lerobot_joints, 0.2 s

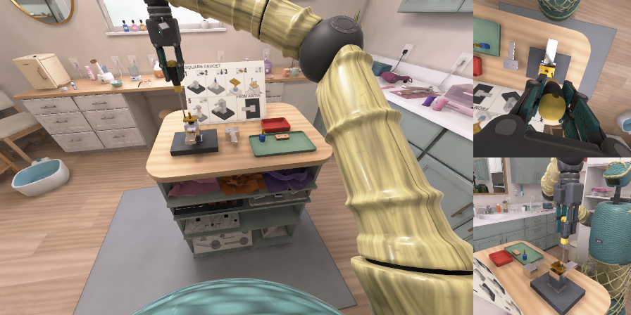R joints 118 3 91 62 114 105 -119, 766 156 304, -1 0 -100, -3 100 0, 31. Torso joints 502. Base. Camera 133 -34 462, 76 -2 -65, -4 -100 -2
{"j1.pos": 118.1, "j2.pos": 2.6, "j3.pos": 90.5, "j4.pos": 62.3, "j5.pos": 114.5, "j6.pos": 105.3, "j7.pos": -118.6, "grip.pos": 27, "t1.pos": 502.1, "forward.pos": 0.0, "left.pos": 0.0, "turn_left.pos": 0.0}

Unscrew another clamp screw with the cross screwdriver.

{"j1.pos": 119.8, "j2.pos": 2.2, "j3.pos": 87.8, "j4.pos": 61.8, "j5.pos": 116.8, "j6.pos": 104.2, "j7.pos": -99.0, "grip.pos": 0, "t1.pos": 502.4, "forward.pos": 0.1, "left.pos": 0.0, "turn_left.pos": 0.0}
